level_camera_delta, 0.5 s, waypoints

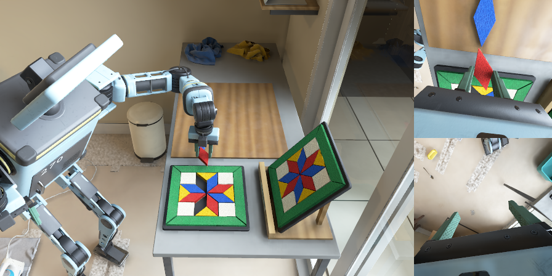R -477 737 461, 0 100 0, 67 0 75, 110. L -11 928 944, -1 100 0, 99 1 -12, 39. Base. Camera 988, 0 67 74, 100 0 0

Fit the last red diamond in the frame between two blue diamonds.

R500500500 L491506398500490500494 B500500500
